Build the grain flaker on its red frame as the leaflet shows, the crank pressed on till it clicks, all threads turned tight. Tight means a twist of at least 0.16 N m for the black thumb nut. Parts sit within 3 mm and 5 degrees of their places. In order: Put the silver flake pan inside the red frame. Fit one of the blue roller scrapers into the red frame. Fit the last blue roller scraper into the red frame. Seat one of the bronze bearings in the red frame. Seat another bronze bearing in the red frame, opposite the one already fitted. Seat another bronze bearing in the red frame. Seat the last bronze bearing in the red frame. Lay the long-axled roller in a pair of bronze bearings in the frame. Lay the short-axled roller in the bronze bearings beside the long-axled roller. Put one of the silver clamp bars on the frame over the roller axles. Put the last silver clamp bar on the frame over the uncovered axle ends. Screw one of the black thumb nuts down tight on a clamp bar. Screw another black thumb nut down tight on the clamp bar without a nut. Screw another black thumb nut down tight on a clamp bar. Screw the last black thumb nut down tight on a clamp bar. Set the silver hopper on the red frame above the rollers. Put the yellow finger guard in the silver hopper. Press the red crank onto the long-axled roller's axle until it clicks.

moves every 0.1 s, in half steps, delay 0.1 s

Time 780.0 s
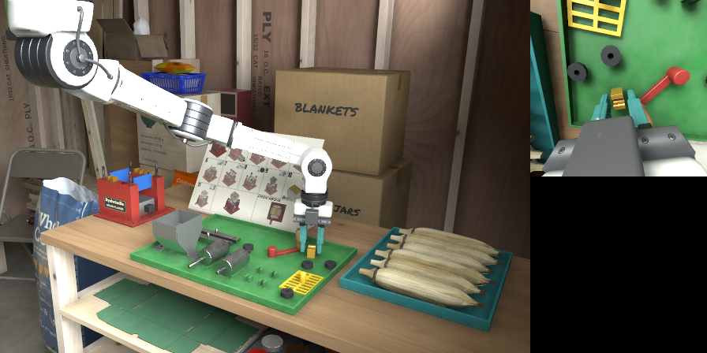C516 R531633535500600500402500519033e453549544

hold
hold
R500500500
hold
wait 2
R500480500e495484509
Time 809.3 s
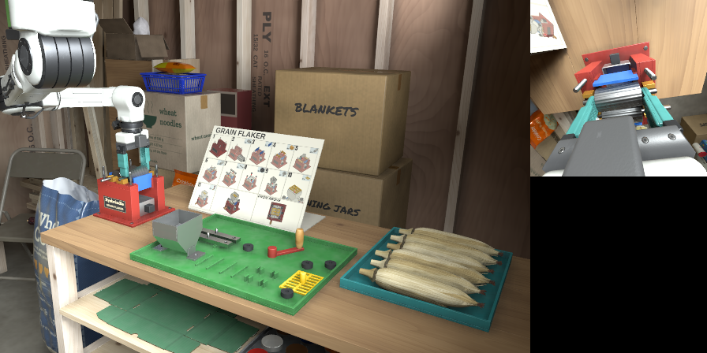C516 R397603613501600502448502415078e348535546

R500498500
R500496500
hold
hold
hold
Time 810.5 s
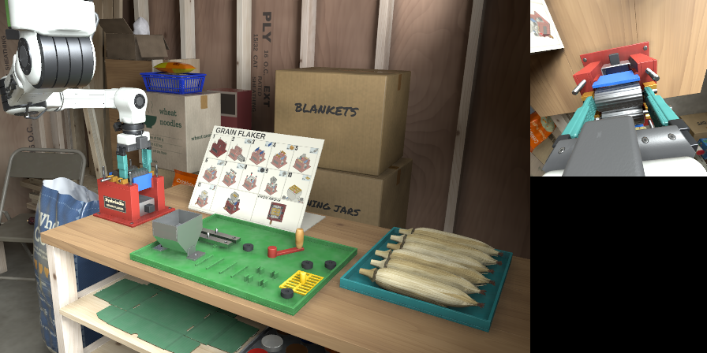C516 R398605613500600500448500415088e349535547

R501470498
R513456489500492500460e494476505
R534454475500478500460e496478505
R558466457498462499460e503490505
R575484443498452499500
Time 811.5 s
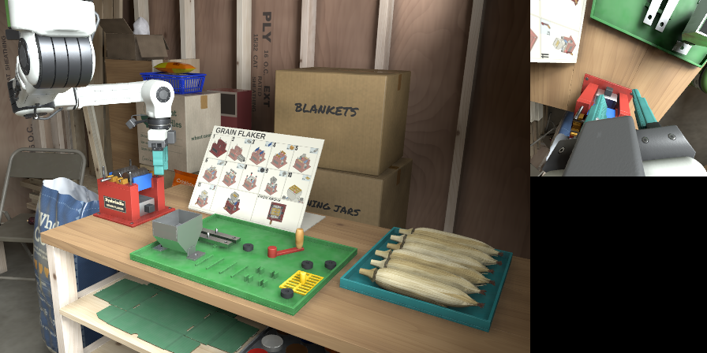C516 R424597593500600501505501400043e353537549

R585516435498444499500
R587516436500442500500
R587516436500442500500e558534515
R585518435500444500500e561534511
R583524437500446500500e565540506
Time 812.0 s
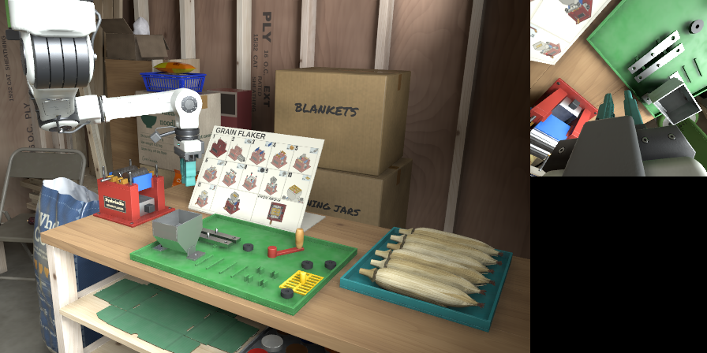C516 R447602576500600500553500415022e366546553

R579536442501448498500e565546500
R569548449500454500500
R553556459500464500500
R538564469500474500500
R524562482501484498500
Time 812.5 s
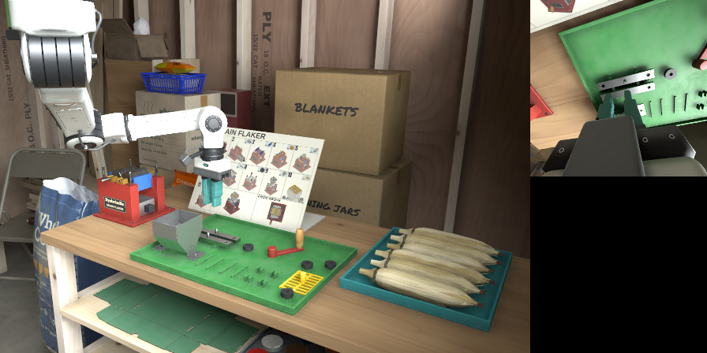C516 R465613563500600500582500443022e382557553

R513550491
R503532497500498500500
hold
R500502500
hold
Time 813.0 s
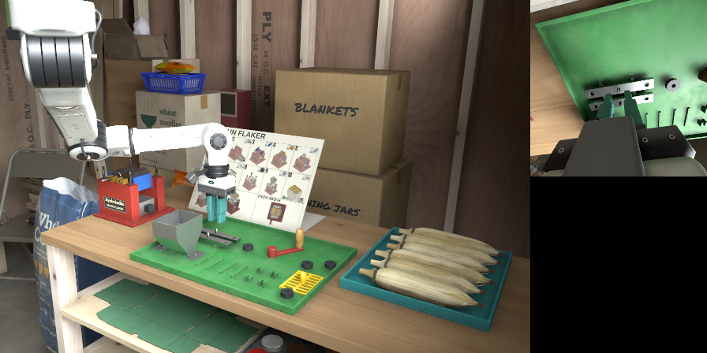C516 R467623562500600500585500447022e385564549

hold
R500512500
R500524500501500498500
R500530500
R500530500e499506496
R501526498
R498522499
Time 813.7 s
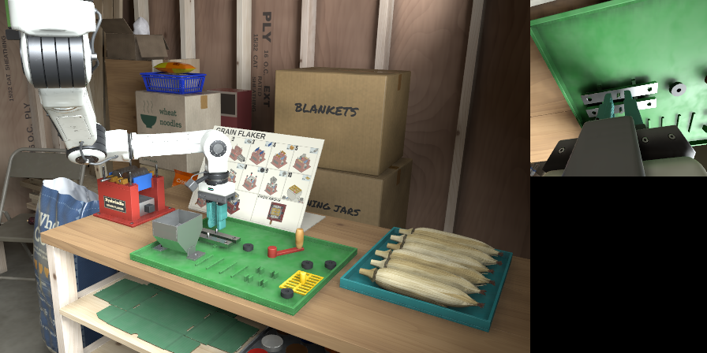C516 R467629562500600500585500447022e385566548

R500512500
hold
hold
R500498500500500500478
hold
hold
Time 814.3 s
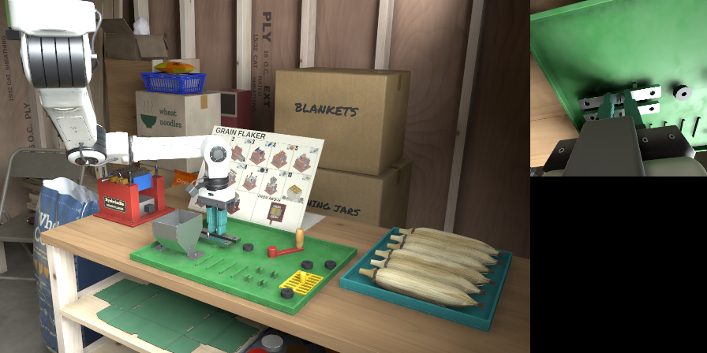C516 R467632562500600500585500447022e386566547

hold
hold
hold
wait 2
R498482499
R498460501
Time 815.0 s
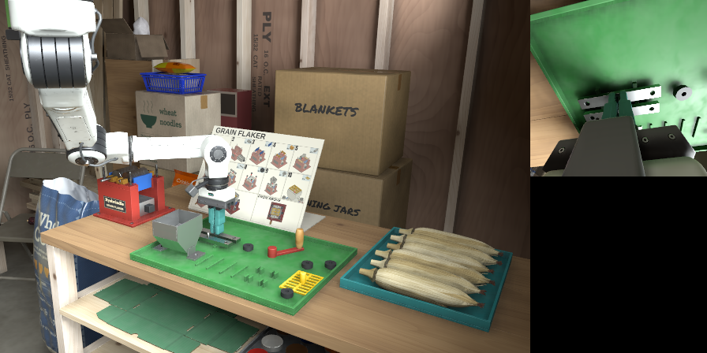C516 R467632562500600500585500447007e386566547

R491432508
R482414518
R468412532
R454420545e461452520
R442434556
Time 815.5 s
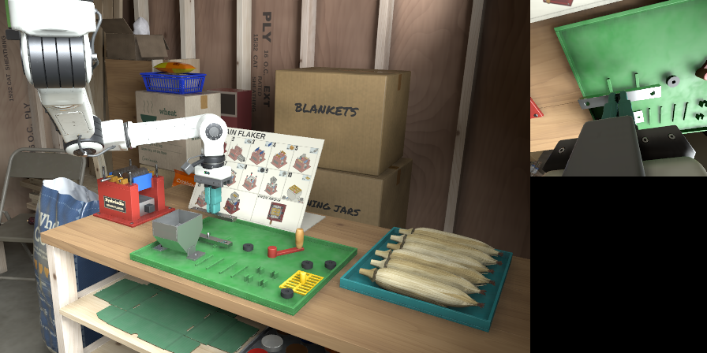C516 R463615565500600500585500447007e382560551

R435446565
R432458568
R430466569
R427470573e457466498
R427470573e459464498
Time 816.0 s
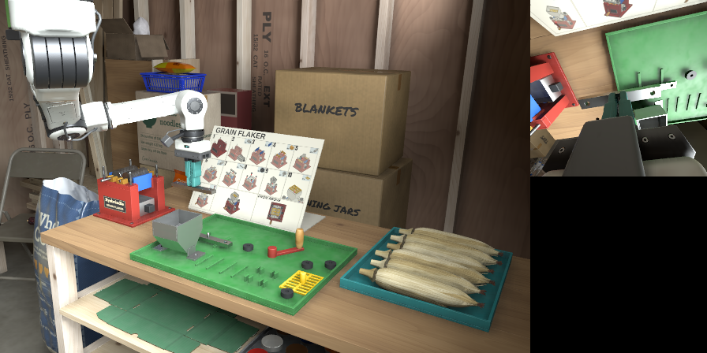C516 R447602582500600500585500447007e370551552

R427470573e465468498
R428470571e470472497
R427470573e475468501
R427470573e479466502
R427472573e484468504
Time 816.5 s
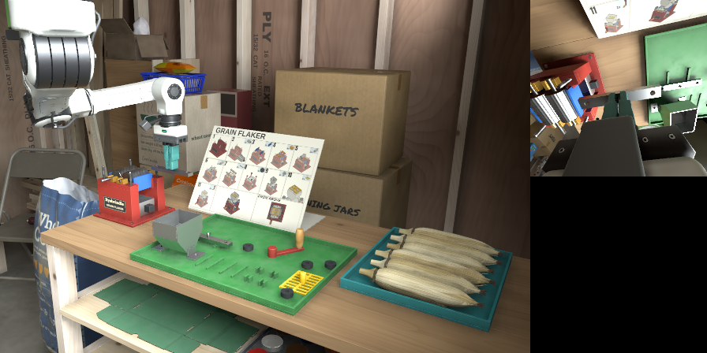C516 R428595601501600500585499447007e361542552

R427470573e488468505
R428474571e493466508
R428478571
R435492567
R445506555
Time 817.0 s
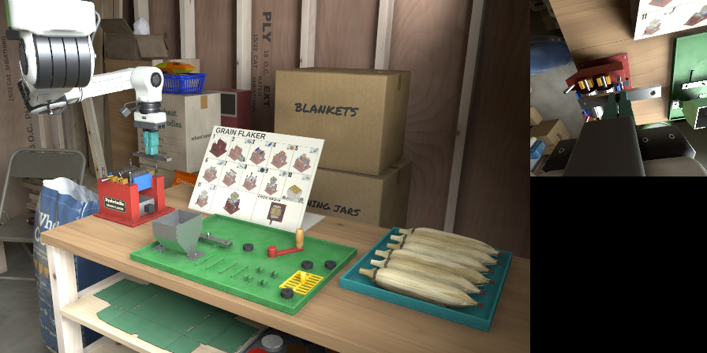C516 R408588620501600500585499447007e358534554

R465520536
R482526518
R496518505
R500506500
hold
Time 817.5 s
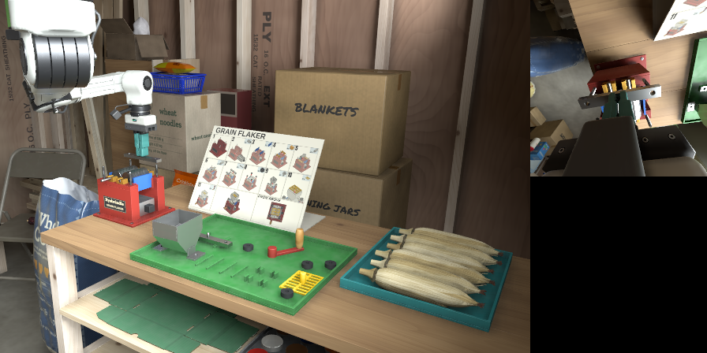C516 R400593628500600500585500447007e361534555

hold
hold
R502502499
R504506499
R504508501
R502506501
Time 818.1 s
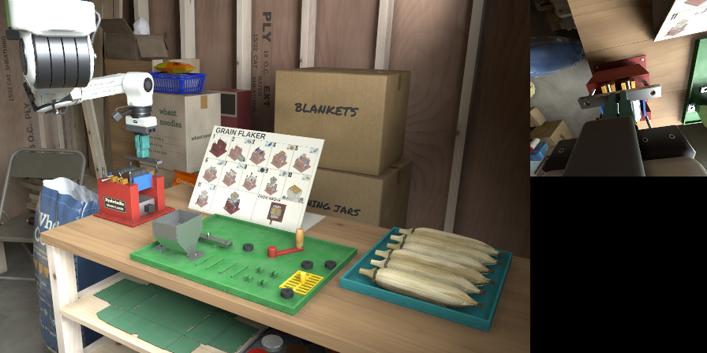C516 R400594628500600500585500447007e361535555

R500506500
R498508499
R498512499
R501518498
R501520498
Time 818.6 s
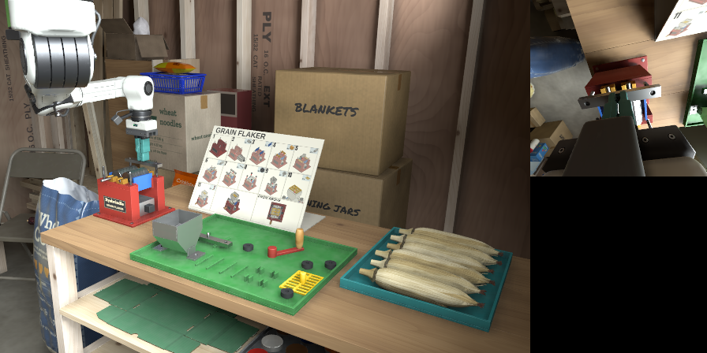C516 R400597628500600500585500447007e362536555

R500520500
R500516500
R500510500
R501504498
hold
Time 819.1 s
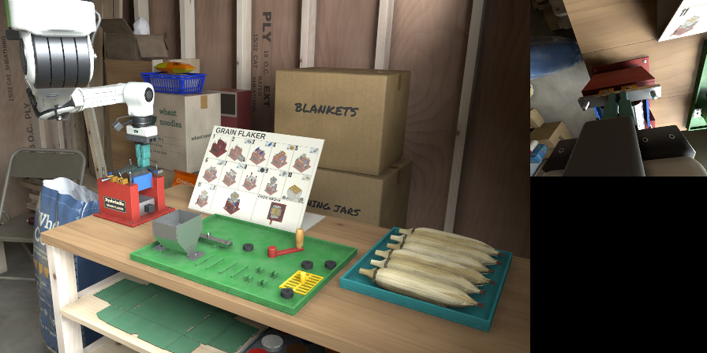C516 R400602628500600500585500447007e363538554

hold
R500500500500500500511
hold
hold
hold
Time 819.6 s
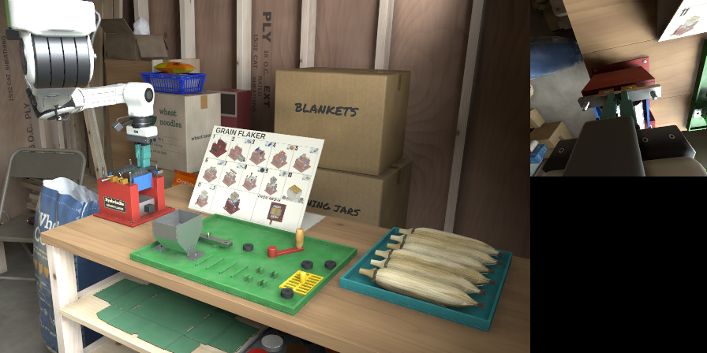C516 R400602628500600500585500447015e363539554

hold
hold
R501488498
R501468496e493480504
R514458481500500500504e484480499
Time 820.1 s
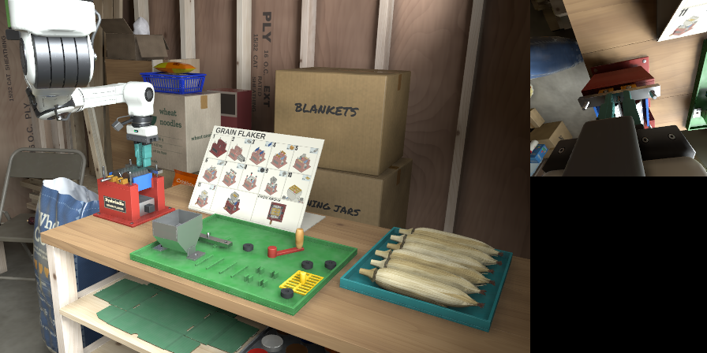C516 R401600628500600500585500447018e363538554

R539462453e478492491
R560480428
R570496416
R571512412
R571520412e499530487
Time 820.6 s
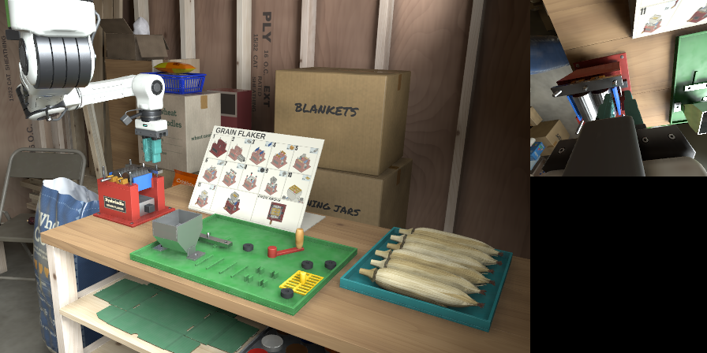C516 R413595613500600501585500447022e358538552

R573522413
R573522413498502499500
R574522411
R571520412e523530498
R571520412e529526502
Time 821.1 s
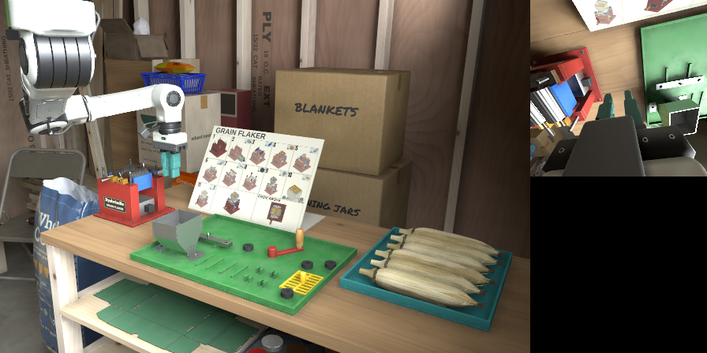C516 R432600590500600500585500447022e360547549

R573520415e534528504
R573522413e541532503
R571522412e545532503
R568520416e549530504
R567518419e553528503
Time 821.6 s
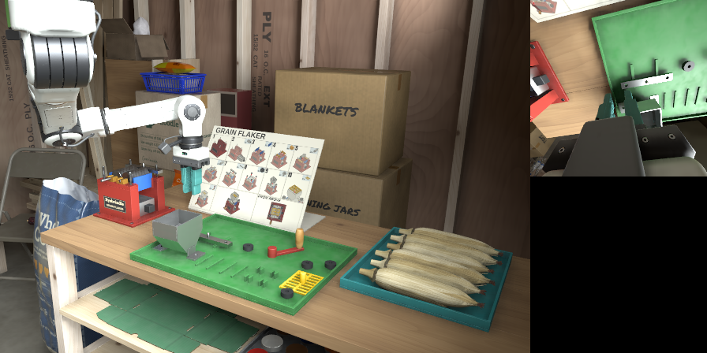C516 R451606568500600500585500447022e369555550

R557516431e549524504
R542512448500502500500
R523508471
R510502488
R503500497
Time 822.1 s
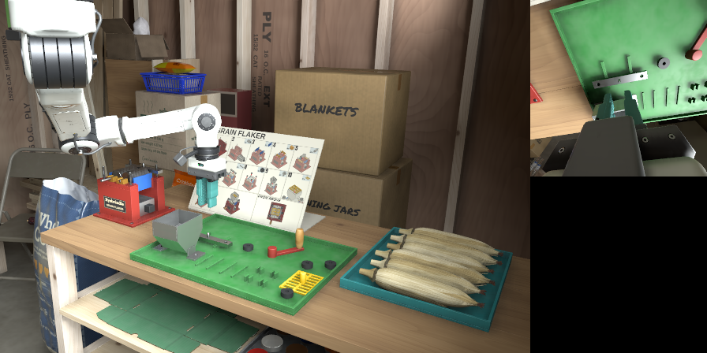C516 R462609554500600500584500446022e379560551

hold
hold
R500518500500498500500
R499540498
R499564498498498499500
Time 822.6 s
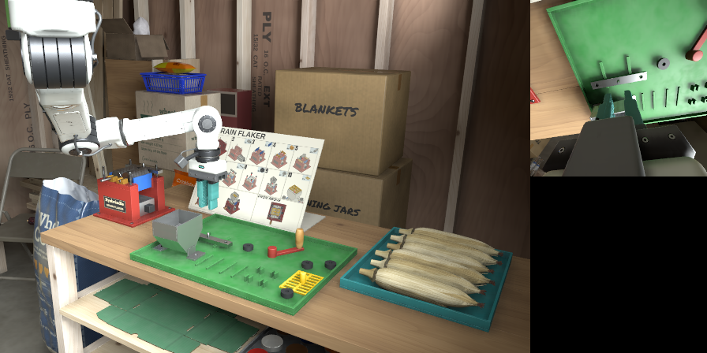C516 R462612554500600500585500447022e380561550

R501574498
R500570500
R500556500
R500542500e500510492
R500532500
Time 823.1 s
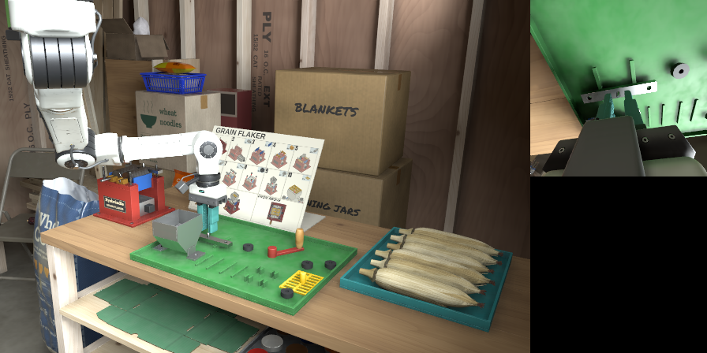C516 R462628554500600499585499447022e380568545

R500518500
hold
hold
R500498500500500500478
hold
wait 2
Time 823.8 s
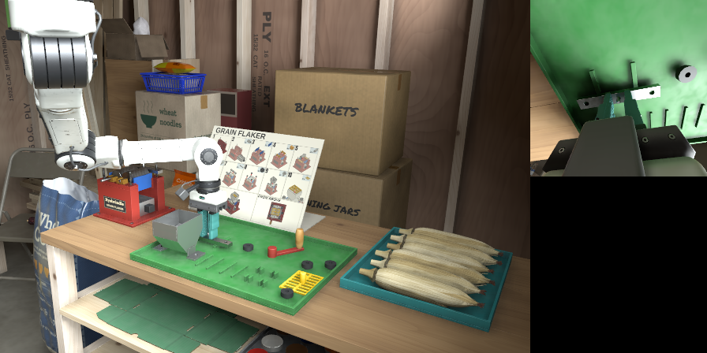C516 R462632554500600499585499447022e380569544

hold
hold
hold
hold
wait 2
R498480499
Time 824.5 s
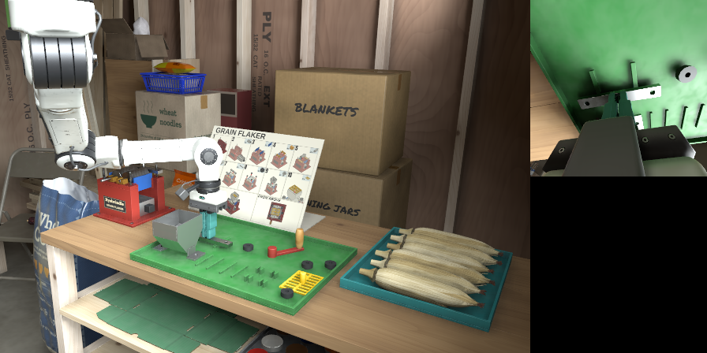C516 R462632554500600499585499447007e380569544

R498456499
R494428505
R487412509
R474402517e478456525
R462406524e468446524
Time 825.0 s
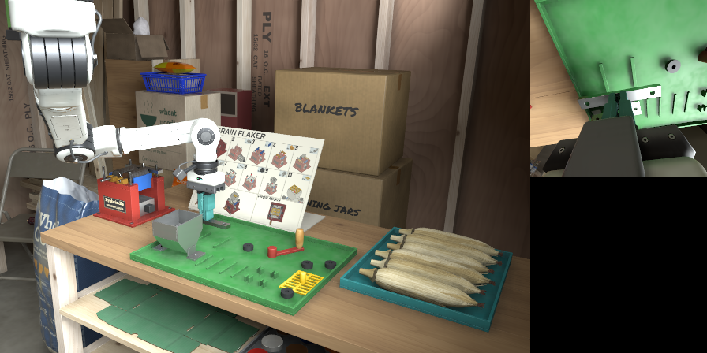C516 R460616555500600499585499447007e378565547

R446418534e451428525
R433432543e439430516
R423448551e432450497
R418462553e432466482
R412472558e434470477
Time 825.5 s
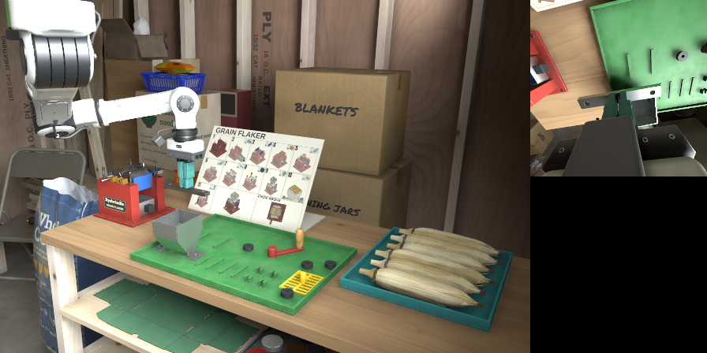C516 R444598566501600499585499447007e365550551

R412476558e436472475
R412478558e443472475
R412478558
R410478559
R411478557
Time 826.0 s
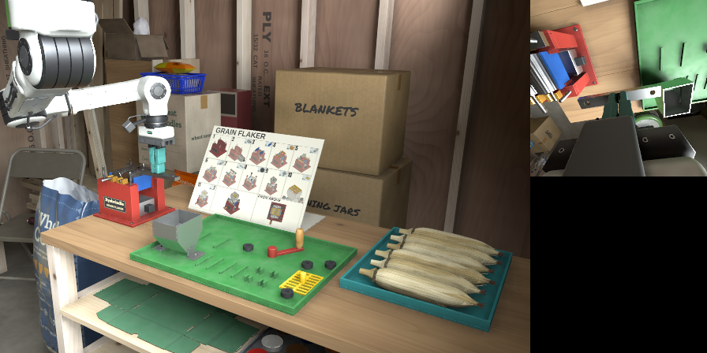C516 R421593581500600499585499447007e349542544

R412478558e462472479
R412478558e468470482
R412482558e471474483
R413488556e479480488
R420498552e484488489
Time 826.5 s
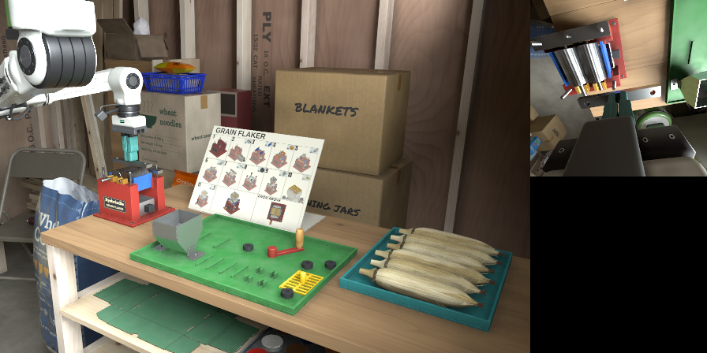C516 R398588596501600499585499447007e340536539

R433510545e492494493
R456524529e495502494
R478528512
R495518503
R500506500
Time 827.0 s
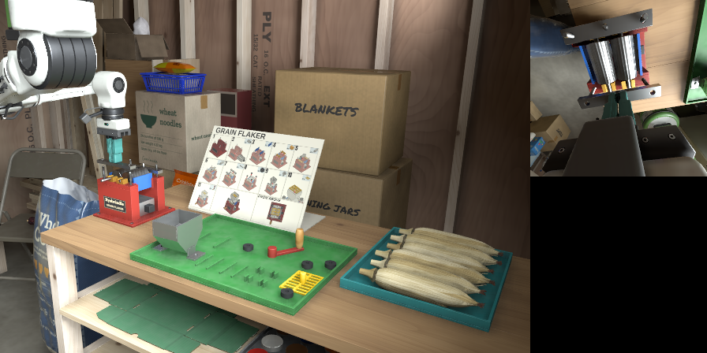C516 R385593604500600499585499447007e338535537

hold
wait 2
R501500498
R501504498
R500508500502500501500
R500508500
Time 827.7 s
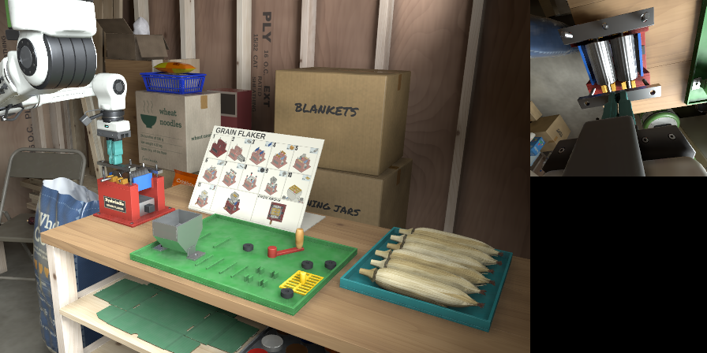C516 R385594604500600499585499447007e338536537

R500506500
R500506500
R500512500
R501518498
R501520498
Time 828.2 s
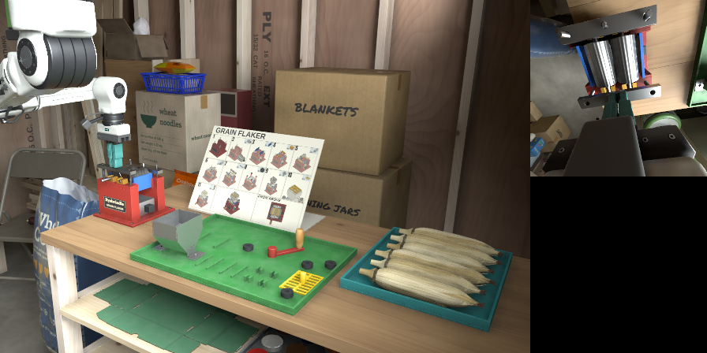C516 R385597604500600500585500447007e338538536

R500520500
R500516500
R500512500
hold
hold
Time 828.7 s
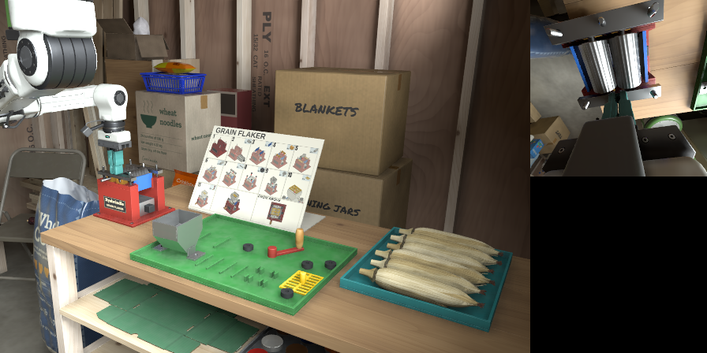C516 R385602604500600500585500447007e339540536

R500502500500500500511
hold
hold
hold
R501496498
R502480499
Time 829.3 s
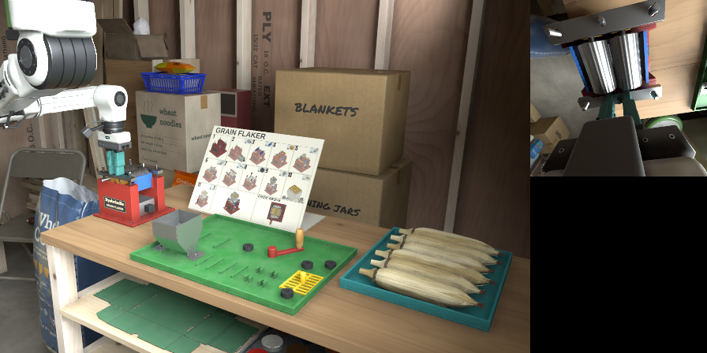C516 R385602604500600500585500447018e339541536

R507462496500498500522
R533458480500492500500e498482506
R560464465500486500500e504492507
R580480452500484500500e513504512
R588496446500482500500e521516514
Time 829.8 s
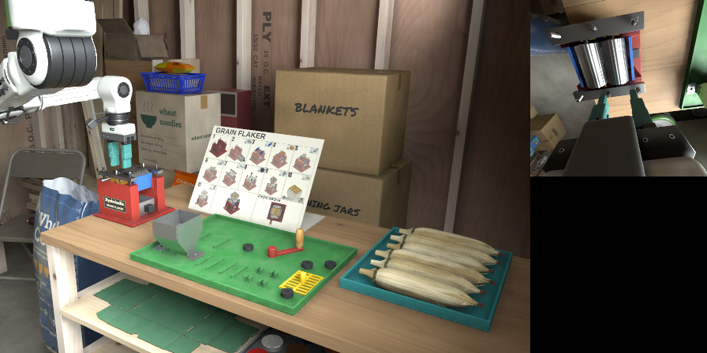C516 R392594600500600500588500452040e339538537

R593508444498480499500e529524517
R593512444498480499500e534528518
R593514446500480500500e538530519
R593516446500480500500e543528523
R593516446500480500500
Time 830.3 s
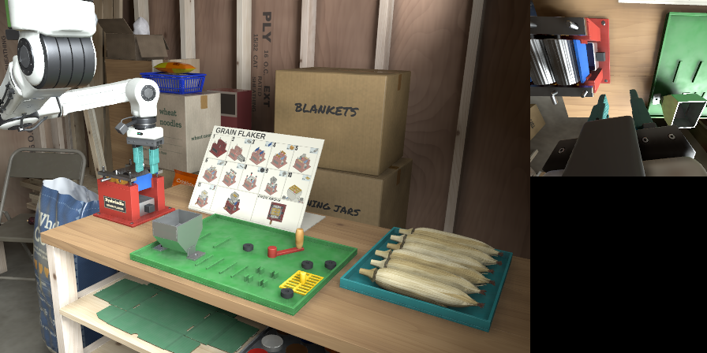C516 R415596586500600500595500468040e347544541

R593514446500480500500
R591514445501480498500
R591514445501480498500e564528523
R593516446498480499500e569520526
R593516446498480499500e571500535
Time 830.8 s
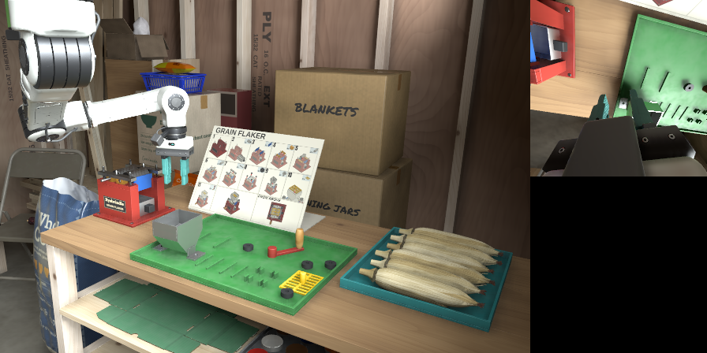C516 R439600572500600501599500486040e361552547

R591516445500480500500e574500532
R591512445500480500500e581512523
R593514444500480500500e587524515
R593516446501480498500e589526509
R591522445501482498500e589526503
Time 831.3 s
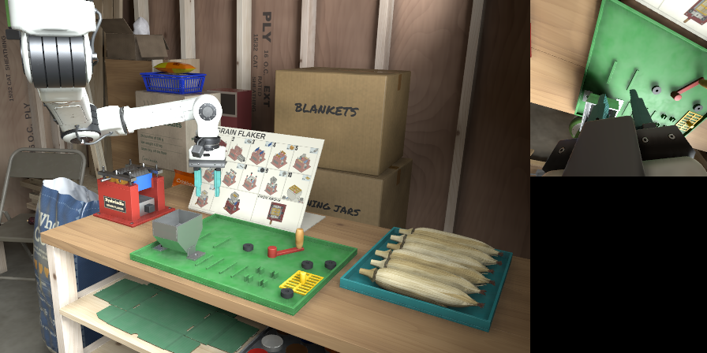C516 R464604558499600500600500504040e382554554

R587528450500482500500
R578540454500484500500
R566550461501486498500
R548560472501490498500
R533564480501492498500e528526481
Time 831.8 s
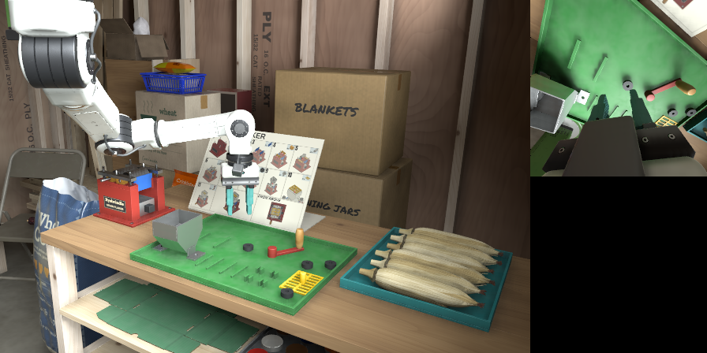C516 R485613546500600500598500519040e403562553

R518558489e515518485
R508542494
R502522501
R500508500500500500500
hold
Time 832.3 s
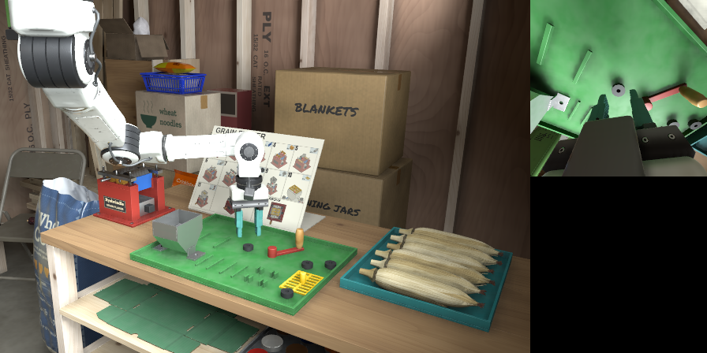C516 R490626543500600500597500523040e407567549

hold
hold
R498512499
R498526499
R499532498
